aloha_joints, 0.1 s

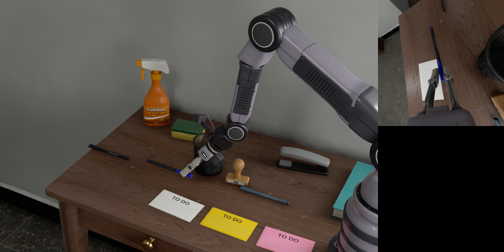R joints -32 58 113 -32 -30 -154, 401 311 72, 33 52 -79, 67 -72 -19, 10. Camera -758 697 972, 80 -27 -53, -31 -95 2
[-0.555, 1.020, 1.967, -0.562, -0.521, -2.693, 0.10]

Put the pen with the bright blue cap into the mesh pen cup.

[-0.506, 0.936, 2.009, -0.764, -0.557, -2.222, 0.00]
